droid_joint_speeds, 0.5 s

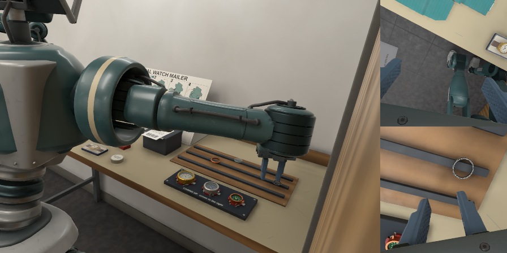R joints 65 89 -76 91 89 -79 -12, 370 -546 56, 0 0 -100, 25 -97 0, 37. L joints -19 120 30 125 -63 80 -134, 342 293 225, 0 0 -100, 0 -100 0, 110. Torso joints 373. Base. Camera -388 -502 486, 89 27 -37, 32 -95 7

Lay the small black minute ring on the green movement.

[0.23, -0.23, -0.22, -0.42, 0.01, -0.01, 0.68, 0.67, 0.00, 0.00, 0.00, 0.00, 0.00, 0.00, 0.00, 0.00, 0.000, 0.000, 0.000, 0.000]
